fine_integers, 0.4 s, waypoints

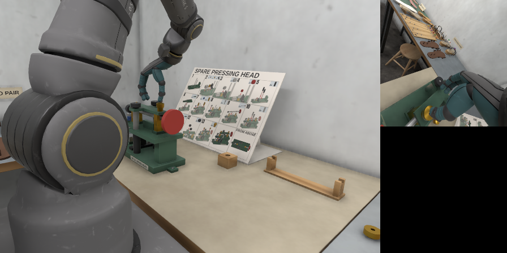R 363 313 1012, 1 0 -100, -26 97 0, 43, tips 13 11 104, 18 67 106, 3 67 105. Base. Camera -16 -294 1117, 63 73 -25, 76 -64 3
36257,31326,101211,-4103,31026,-23,4314,1297,1113,10391,1773,6704,10557,325,6670,10500,0,0,0

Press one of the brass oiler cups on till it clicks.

36258,31225,99632,-4128,31083,41,4182,1292,1246,10422,1771,6697,10559,329,6677,10496,-9,7,0
